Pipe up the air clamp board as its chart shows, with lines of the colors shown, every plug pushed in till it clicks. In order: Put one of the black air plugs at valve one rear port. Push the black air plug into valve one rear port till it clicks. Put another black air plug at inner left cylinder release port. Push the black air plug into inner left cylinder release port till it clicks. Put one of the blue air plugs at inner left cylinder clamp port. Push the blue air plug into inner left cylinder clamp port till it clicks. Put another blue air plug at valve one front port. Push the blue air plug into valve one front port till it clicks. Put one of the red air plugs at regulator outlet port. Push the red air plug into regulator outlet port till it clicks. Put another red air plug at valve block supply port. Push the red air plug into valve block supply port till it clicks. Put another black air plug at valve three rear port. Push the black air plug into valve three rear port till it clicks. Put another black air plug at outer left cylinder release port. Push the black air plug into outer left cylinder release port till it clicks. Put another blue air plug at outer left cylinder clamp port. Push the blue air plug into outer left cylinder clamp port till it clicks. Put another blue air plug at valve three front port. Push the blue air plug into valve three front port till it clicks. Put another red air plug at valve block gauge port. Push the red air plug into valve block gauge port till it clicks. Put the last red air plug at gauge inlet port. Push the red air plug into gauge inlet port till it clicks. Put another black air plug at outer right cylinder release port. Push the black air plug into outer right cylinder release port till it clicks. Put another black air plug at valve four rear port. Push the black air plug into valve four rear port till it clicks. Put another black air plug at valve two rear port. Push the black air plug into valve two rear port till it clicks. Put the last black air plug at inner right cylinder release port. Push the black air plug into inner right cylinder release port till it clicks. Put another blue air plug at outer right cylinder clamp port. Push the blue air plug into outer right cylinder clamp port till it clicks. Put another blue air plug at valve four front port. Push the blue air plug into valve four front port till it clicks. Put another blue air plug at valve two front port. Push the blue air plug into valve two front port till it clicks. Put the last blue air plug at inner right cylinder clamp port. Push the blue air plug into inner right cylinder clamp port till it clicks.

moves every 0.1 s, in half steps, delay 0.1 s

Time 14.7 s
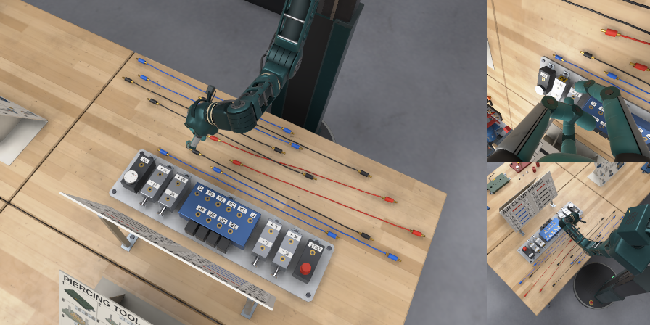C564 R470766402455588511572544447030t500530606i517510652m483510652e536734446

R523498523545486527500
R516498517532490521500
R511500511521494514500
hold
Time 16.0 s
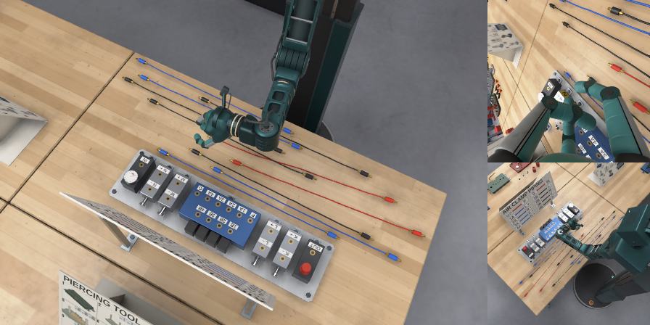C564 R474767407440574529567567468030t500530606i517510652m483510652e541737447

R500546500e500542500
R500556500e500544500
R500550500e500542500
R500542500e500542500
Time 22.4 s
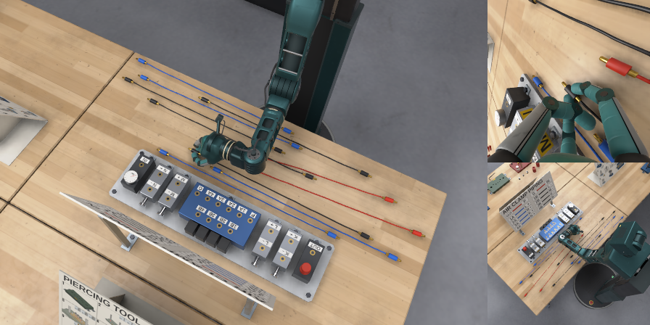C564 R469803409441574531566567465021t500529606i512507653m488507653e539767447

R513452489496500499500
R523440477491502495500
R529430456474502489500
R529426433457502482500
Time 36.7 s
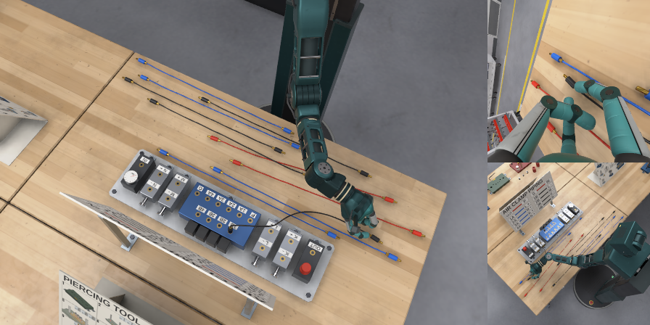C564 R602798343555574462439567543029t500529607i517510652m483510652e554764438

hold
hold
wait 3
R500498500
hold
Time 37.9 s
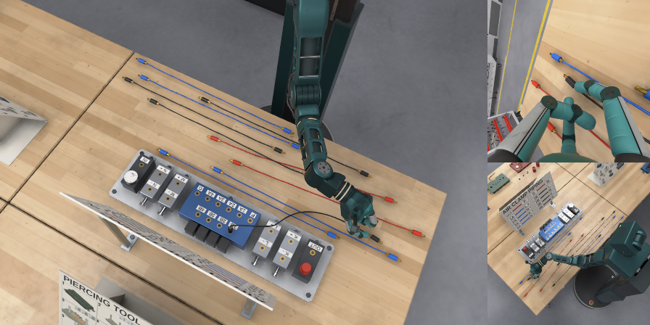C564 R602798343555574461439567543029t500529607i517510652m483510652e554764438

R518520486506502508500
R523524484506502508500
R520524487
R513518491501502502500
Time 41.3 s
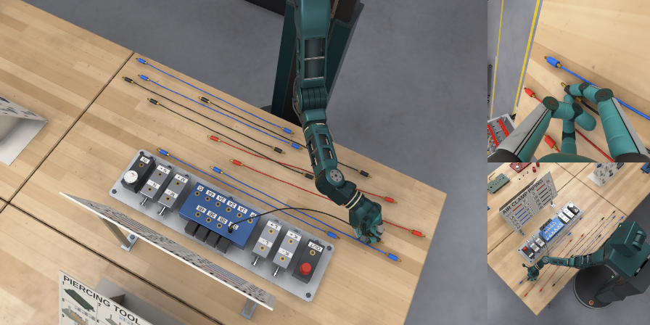C564 R607803339549579464436561547020t500529604i509505651m488507653e557761433

hold
hold
hold
hold
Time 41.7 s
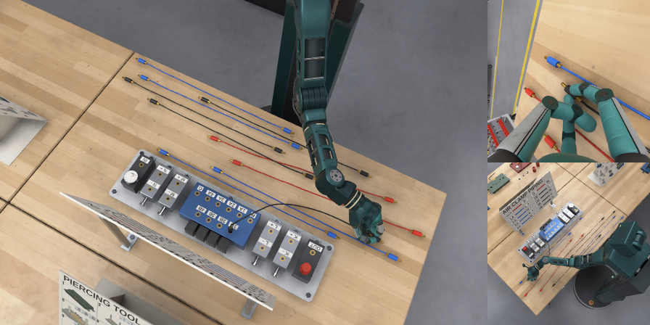C564 R607803339549579464436561547020t500529604i509505651m488507653e557761433

hold
R498484501
R493466504
R480450511497498503500
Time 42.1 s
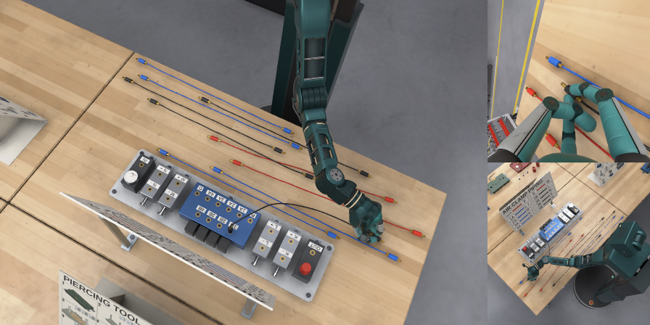C564 R607800339549579464436561547020t500529604i509505651m488507653e557762434

R467440516495494509500
R445432520489484526500
R426432521482474543500
R422444520479468552500
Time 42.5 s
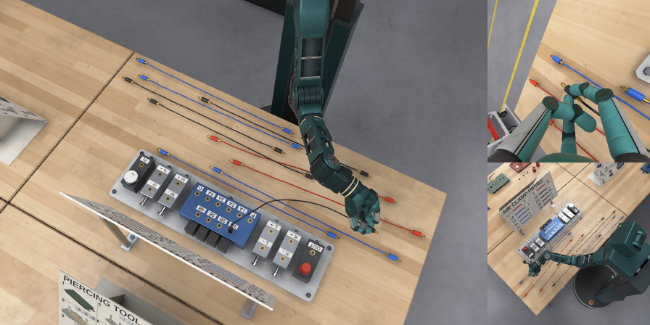C564 R595787344539584461422552534020t500529604i509505651m488507653e553763436

R425456515478466556500
R432464513478466558500
R437470510478464558500
R438474508478464558500
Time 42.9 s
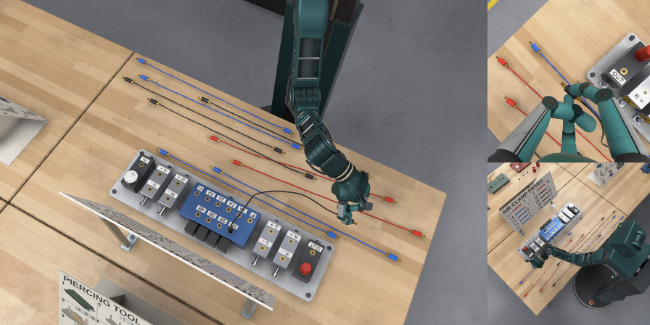C564 R580779346514587453402518506019t500529604i509505651m488507653e552762433

R437478503480464559500
R436480499480464559500
R431482494482462559500
R425486486484462558500
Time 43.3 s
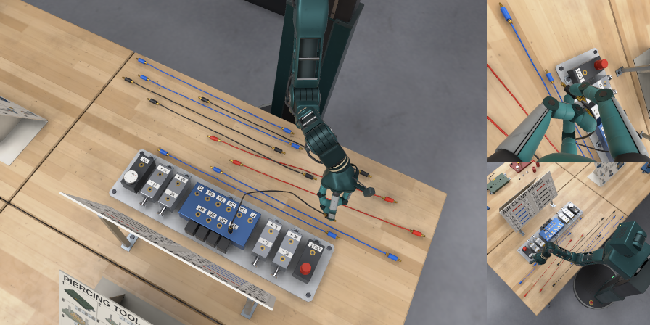C564 R565774346491580440405475480020t500529604i509505651m488507653e551761432

R417488477484462558500
R409492469487460556500
R400496462490460558500
R396506457495460557500
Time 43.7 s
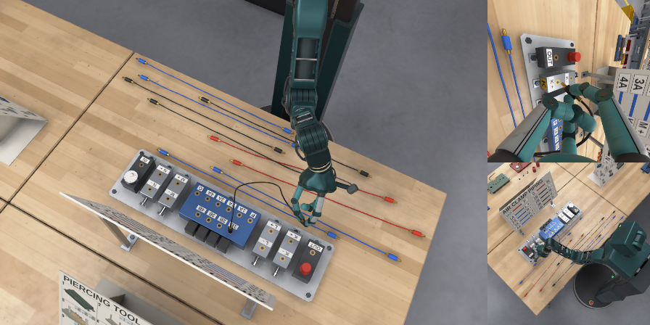C564 R545772339480567428433437460020t500529604i509505651m488507653e548759429

R396518457499460556500
R407540462505462549500
R423558471507468541500
R455556483506482524500
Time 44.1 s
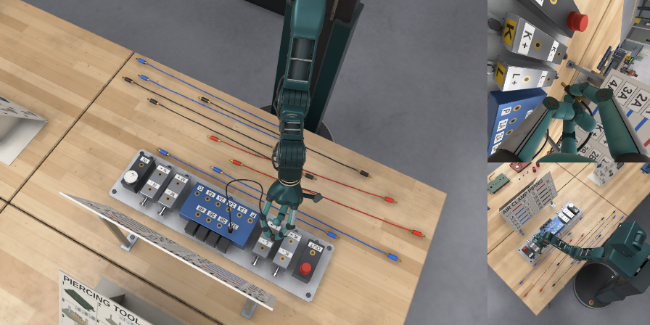C564 R525780331478561424472421445020t500529604i509505651m488507653e542756426

R483542493503494511500
R499524498
hold
hold
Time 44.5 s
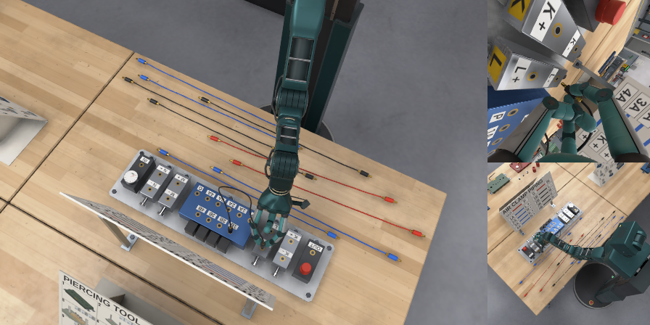C564 R523785330477561424478421443020t500529604i509505651m488507653e542757426

hold
hold
hold
hold
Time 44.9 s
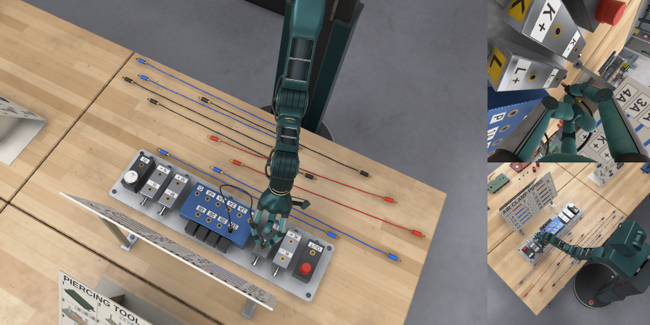C564 R523785330477561424478421443019t500529604i509505651m488507653e542757426

hold
R499506502498500501500
R499512502497502503500
R501514502
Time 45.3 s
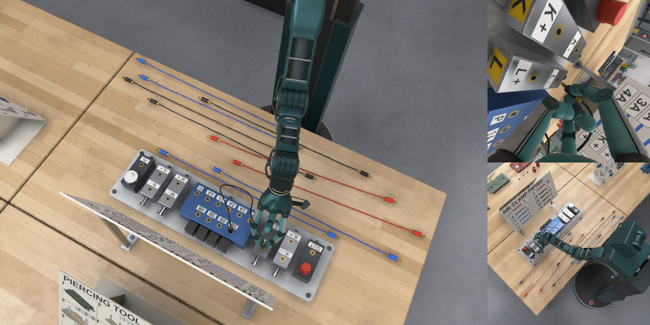C564 R523787331476560423478420444020t500529604i509505651m488507653e542757427

R500512500
R500510500
R500510500
hold
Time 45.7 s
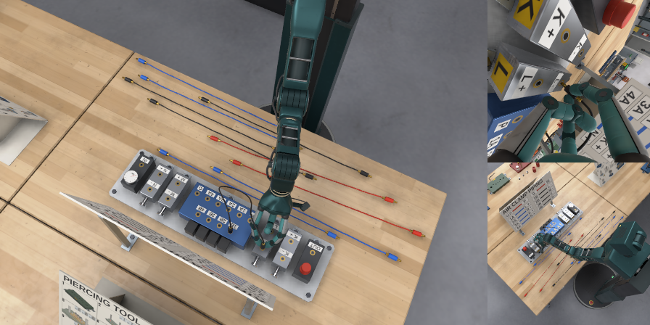C564 R523789330475559423478420445020t500529604i509505651m488507653e543758428

hold
hold
hold
R500506500
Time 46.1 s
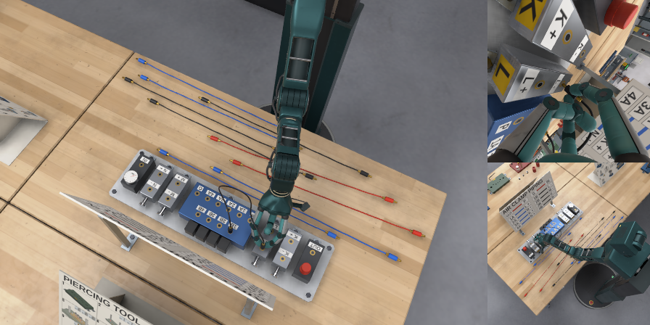C564 R523789331475559423479420445020t500529604i509505651m488507653e543758428

R500510500
R499512502
R500512500
R500512500
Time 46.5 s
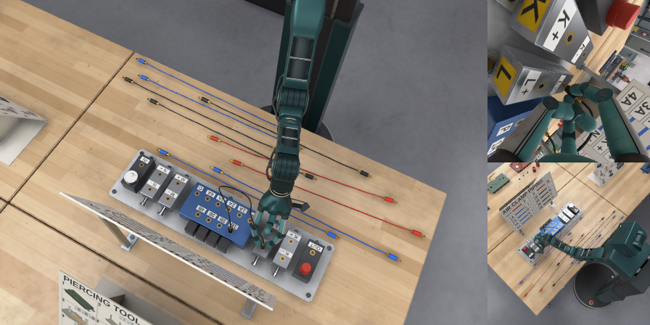C564 R523790331475559423479419445020t500529604i510506651m488507653e543758428

hold
hold
hold
hold
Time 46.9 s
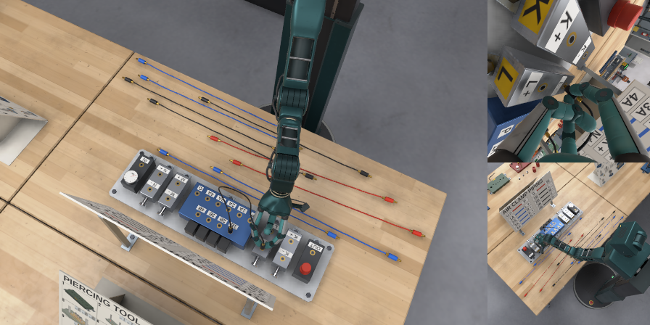C564 R523791331475559423479419445020t500529604i510506651m488507653e543758429

Ri499500498m503498497
Rt500499499i507504499m492505499
Ri507504499
Ri507504499m492505499
Rt500500501i506503501m498501501
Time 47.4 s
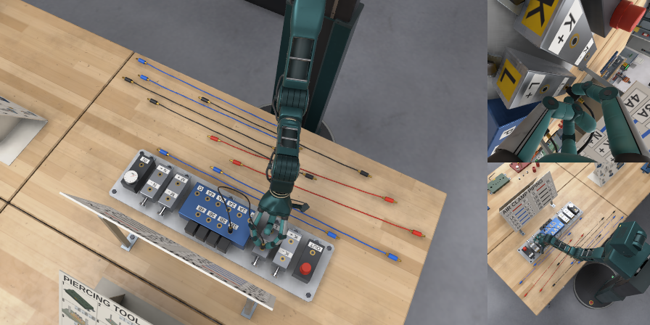C564 R523792331475559424479420444028t500528603i515509650m482511651e543758429

Ri502501502m501499501
Rt500501502
Rt500501502i498499502m502499501
Rt500501502m502499500
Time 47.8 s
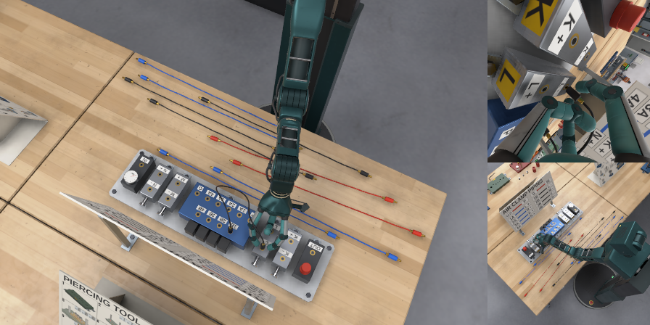C564 R523791331475559423479420445031t500529605i519511652m481511652e543758428

hold
hold
hold
R497488497509502498500
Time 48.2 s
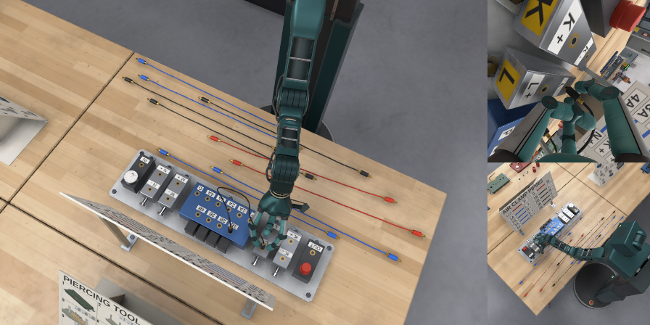C564 R523791331475559423479420445030t500530606i517510653m483510652e543758428

R496478493520504495500
R494474490524506494500
R494476492524504494500
R497484495515502498500
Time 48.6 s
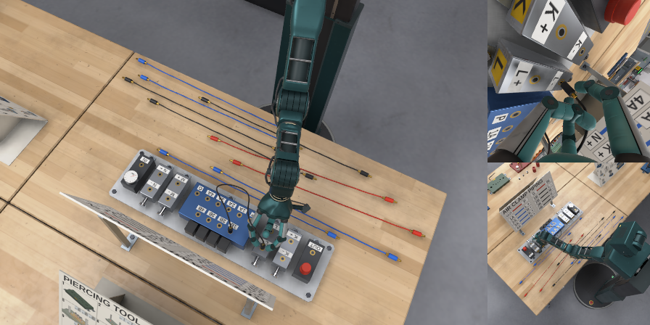C564 R522787329475571434474430434030t500530606i517510653m483510652e541750419

hold
hold
hold
Ri492495500m508496501
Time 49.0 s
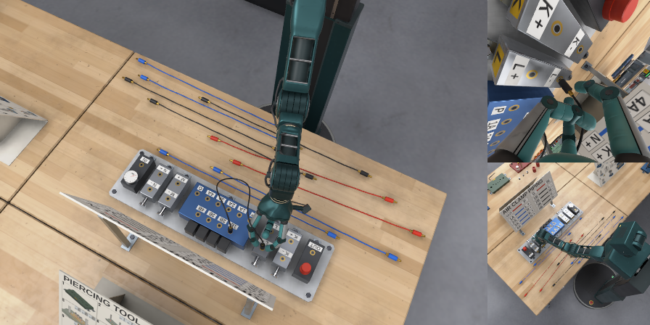C564 R522786329475573436474431432030t500530606i517510653m483510652e541749417

Ri489494497m510494498
Ri488493496m512493496
Ri490494496m509495496
R499500502i487493494m514492493
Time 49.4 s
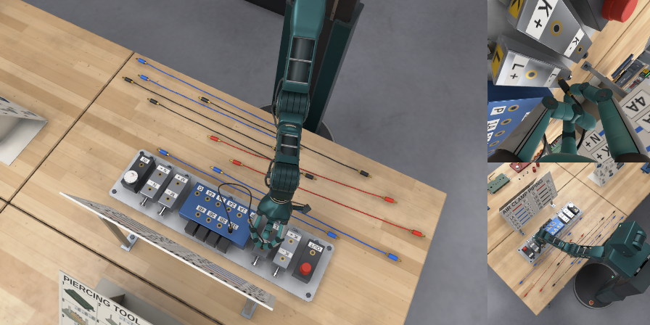C564 R522786329475573436474431432018t500530607i509505652m490506652e541749417

Ri486492492m514492492
Rt500499498i484491490
hold
Rt500499498
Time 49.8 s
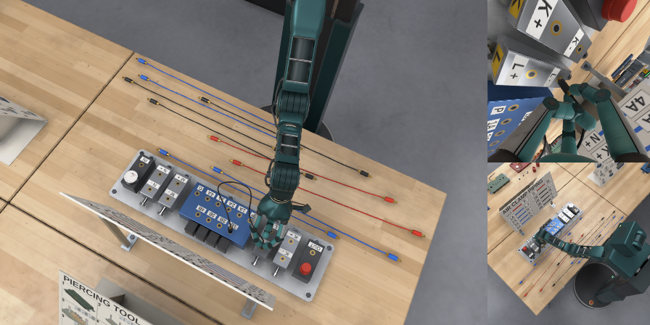C564 R522786329475573436474431432016t500529605i508505652m491505652e541749417

hold
hold
hold
R502502499
R505504495
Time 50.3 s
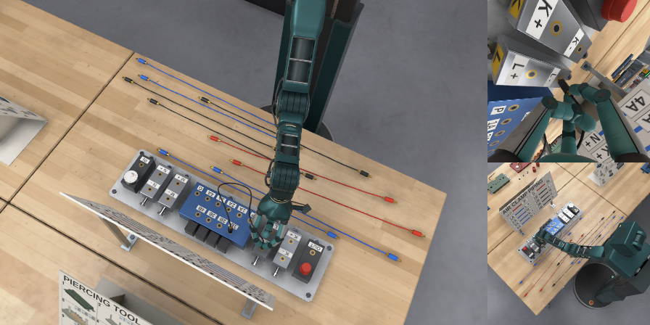C564 R522786329475573436474431432016t500529604i508505652m491505652e541749417

R505506495
R503510497
R501516498
R501522498502500499500
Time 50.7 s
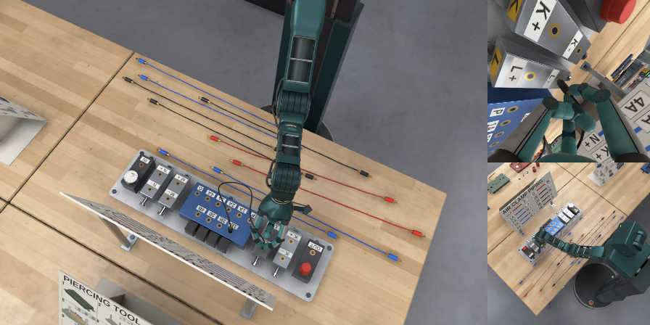C564 R522786329475572436474431433015t500528604i508505652m491505652e541749417

R502524501
R502526501i493496496
R502526501i489493493
Rt500500501i485491490
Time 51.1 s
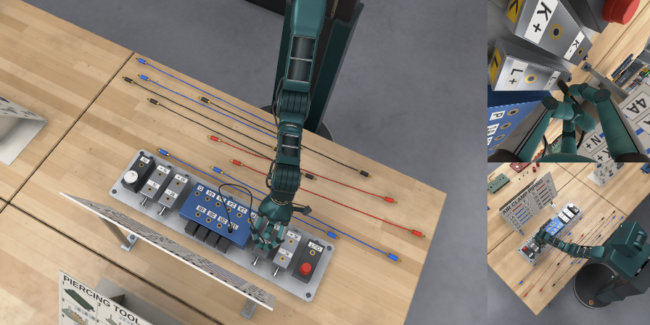C564 R522788328475572436473431433015t500529604i508505651m491505652e541749417

hold
Rt500501502i485491490
Rt500501502i485491489
R502512501
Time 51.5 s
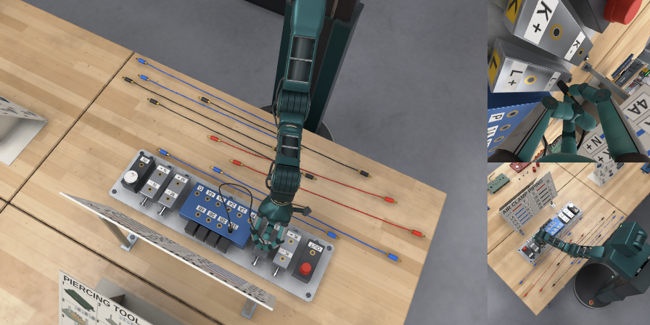C564 R522788328475572435473431433016t500529606i508504651m491505652e541749417

R501504502
R502498501
R502494501
hold
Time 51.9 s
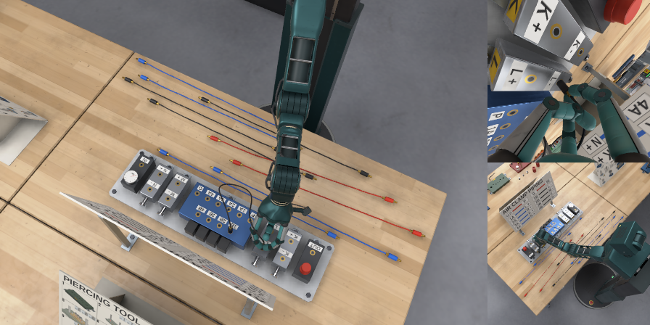C564 R522788328475573437473432432016t500530607i507504651m491505652e541748417

R502494501
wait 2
Ri508504499m493504499
hold
Rm492504499
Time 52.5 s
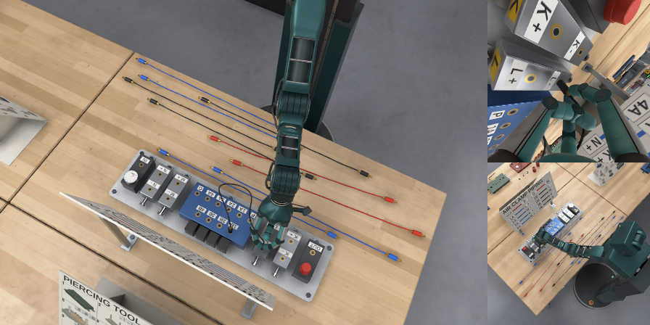C564 R522787328475573437473432432019t500530607i509505649m489506651e541748416

Rt500499498i509505501m492505501
Rt500499497i505503502m496502501
Ri502501502m499500501
Ri499500502m501499501
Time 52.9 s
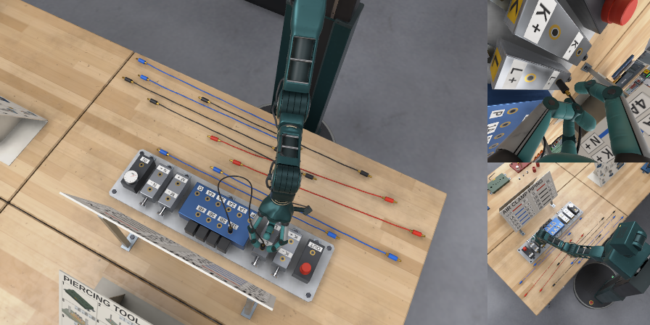C564 R522787328475573436473432432031t500529604i518511651m481511651e541748416

hold
Rt500500501
hold
Rt500501502
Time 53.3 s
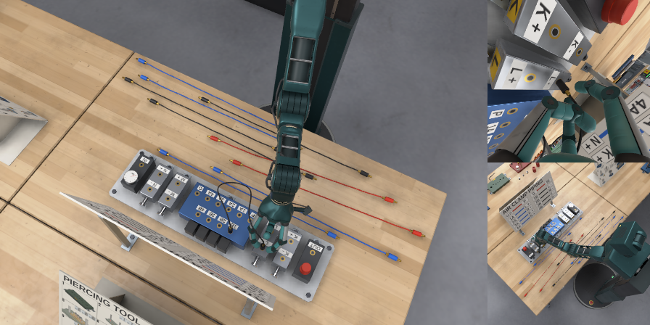C564 R522787328475573436473432432029t500529604i517510652m483510652e541748416

Rt500501502
hold
hold
hold
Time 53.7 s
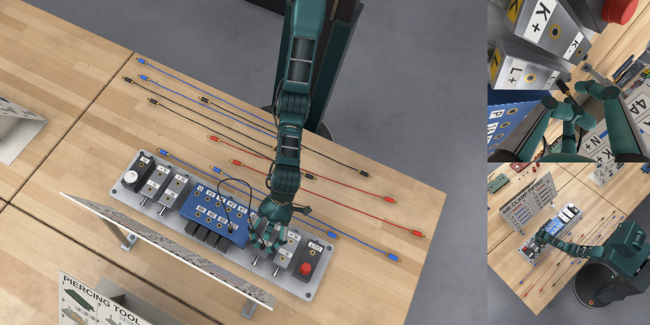C564 R522787328475573437473432432030t500530606i517510652m483510652e541748416

hold
hold
hold
hold
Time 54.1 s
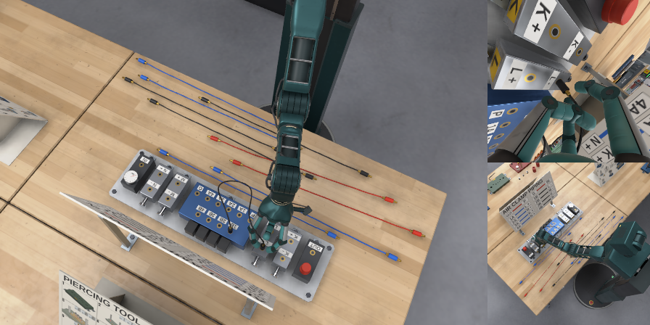C564 R522787328475573437473432432030t500530606i517510652m483510652e541748416

hold
hold
R501498502
R504488509
R508474517496500501500
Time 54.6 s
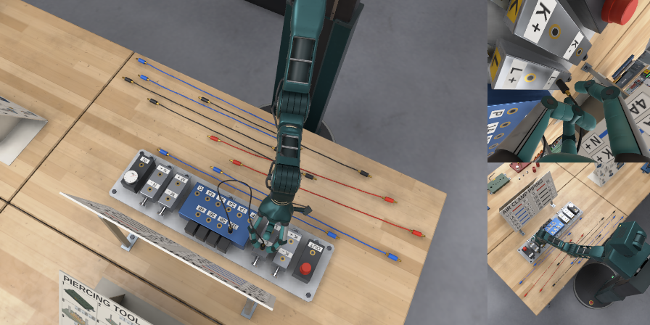C564 R523787329475573436473432432030t500530606i517510652m483510652e541749417

R512458524485502502500
R518444532473504499500
R533424530463512490500
R549412524461522477500
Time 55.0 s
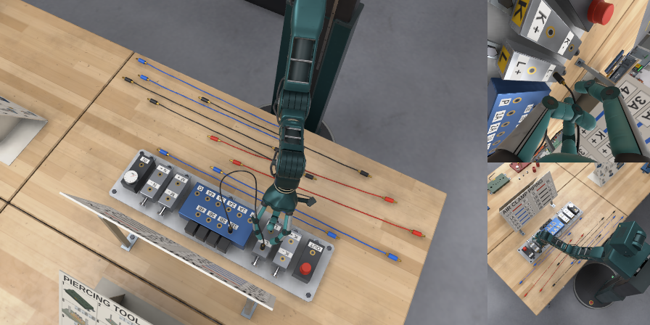C564 R526776334474564428471423443030t500530606i517510652m483510652e544756425

R564428515469532462500
R572454509483536450500
R571480505499534442500
R568496502509532438500
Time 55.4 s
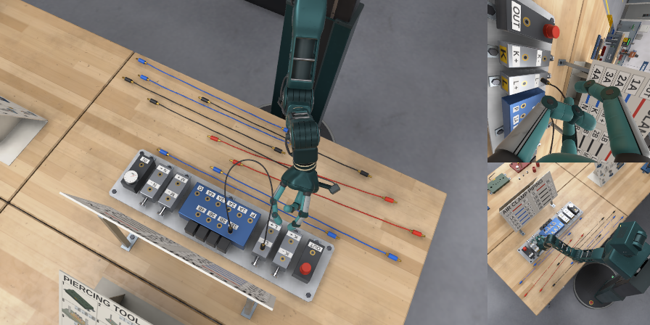C564 R540762337474558423438429468030t500530606i517510652m483510652e547757427

R563512505515530438500
R558522508519530439500
R552530508523528440500
R547536509525526438500
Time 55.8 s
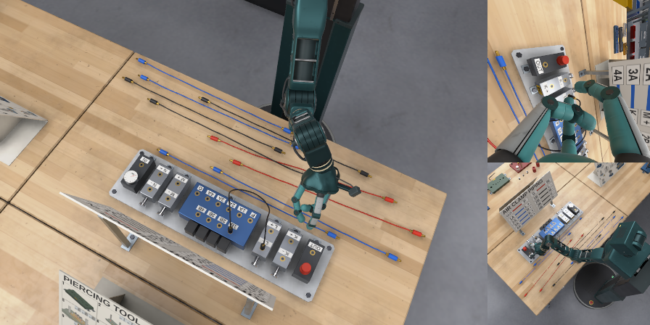C564 R554766339487575435408467480030t500530606i517510652m483510652e547756425

R542542512525526438500
R536546512525526438500
R532550513525524440500
R528554512527524441500
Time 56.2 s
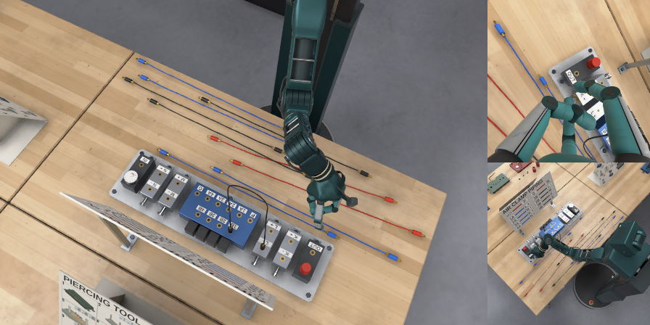C564 R563775341513586451401513497030t500530606i517510652m483510652e544758428

R524562511527526439500
R516564509527526441500
R508568508525526445500
R502564507522524450500
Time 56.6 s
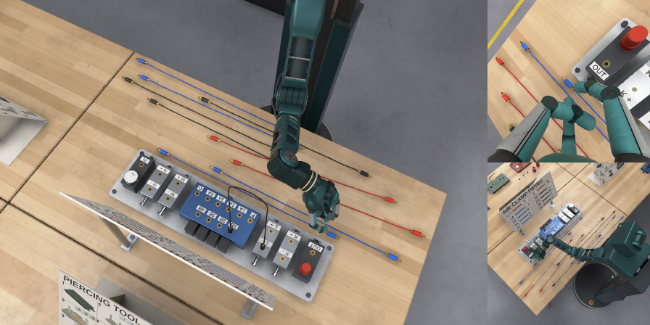C564 R569788344543583464417552522030t500530606i517510652m483510652e541761433

R498552506516518463500
R498532501510512478500
R500514500
R500504500501502498500
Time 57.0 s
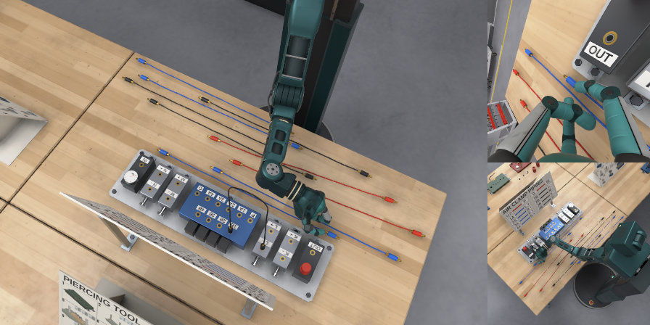C564 R569797345558575467436567538030t500530606i517510652m483510652e540762435

hold
hold
hold
hold
R507504498501496502500
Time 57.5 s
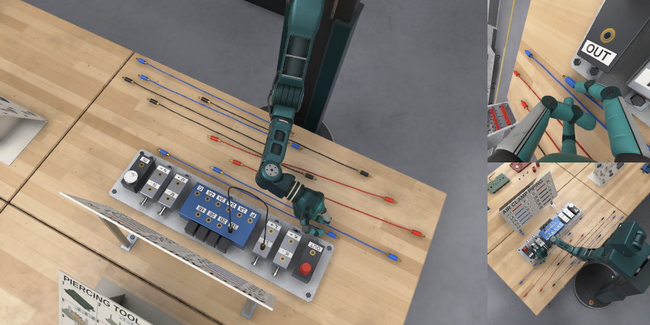C564 R569798345557575466436567538030t500530606i517510652m483510652e540762435

R514508494503494505500
R520514487504492507500
R525518484504492509500
R520518487
